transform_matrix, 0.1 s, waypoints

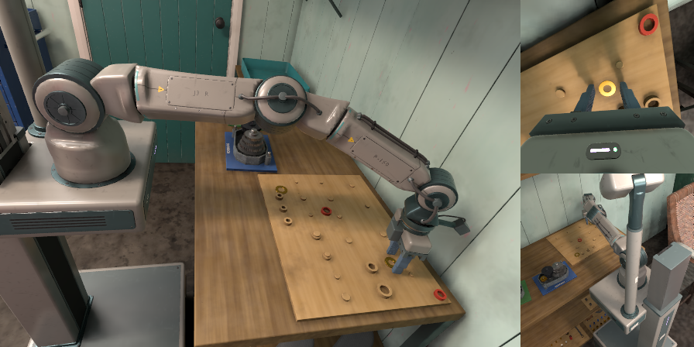R 753 -227 806, 7 -2 -100, -33 -94 0, 46. Base. Camera 262 -574 1341, 24 77 -59, 97 -19 15
matrix: 0.941 -0.332 0.067 0.753 -0.331 -0.943 -0.019 -0.227 0.069 -0.005 -0.998 0.806; gripper: 0.046
base: 0.000 0.000 0.000

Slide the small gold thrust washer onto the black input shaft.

matrix: 0.944 -0.324 0.068 0.754 -0.324 -0.946 -0.011 -0.227 0.068 -0.011 -0.998 0.803
